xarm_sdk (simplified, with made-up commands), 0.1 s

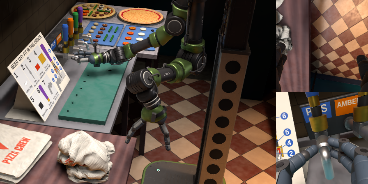R 649 -169 83, 99 -5 -9, -6 -99 -11, 16, tips 0 -15 143, 12 18 146, -12 18 147. L 184 516 110, 10 17 -98, -100 -1 -10, 126, tips 0 75 145, 12 -74 147, -12 -74 147. Base. Camera 108 1697 994, 9 -86 -50, -99 -14 6
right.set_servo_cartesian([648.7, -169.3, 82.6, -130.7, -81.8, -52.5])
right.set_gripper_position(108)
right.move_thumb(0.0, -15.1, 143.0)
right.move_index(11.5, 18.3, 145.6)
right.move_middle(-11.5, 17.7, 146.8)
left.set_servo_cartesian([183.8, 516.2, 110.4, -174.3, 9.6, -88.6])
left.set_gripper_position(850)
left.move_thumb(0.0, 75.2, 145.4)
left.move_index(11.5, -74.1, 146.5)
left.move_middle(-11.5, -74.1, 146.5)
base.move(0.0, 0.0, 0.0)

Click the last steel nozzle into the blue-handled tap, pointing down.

right.set_servo_cartesian([647.7, -169.3, 82.8, -130.8, -81.9, -52.3])
right.set_gripper_position(7)
right.move_thumb(0.0, -0.1, 137.0)
right.move_index(11.5, 6.4, 141.7)
right.move_middle(-11.5, 3.7, 141.9)
left.set_servo_cartesian([183.5, 516.0, 110.5, -174.2, 9.7, -88.6])
base.move(-0.5, 0.1, 0.0)
